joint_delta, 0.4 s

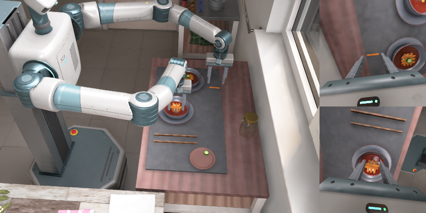R joints 91 10 -102 90 -89 78 -14, 590 41 66, 0 0 -100, -100 -8 0, 54. L joints 87 26 -96 58 92 -83 -56, 775 250 67, 0 0 -100, -100 -5 0, 63. Torso joints 595. Base. Camera 677 -1031 1255, -10 66 -74, 99 14 -1

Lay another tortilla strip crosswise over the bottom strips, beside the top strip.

R494499497498495496500498 L487509501494494511487500 B500500500
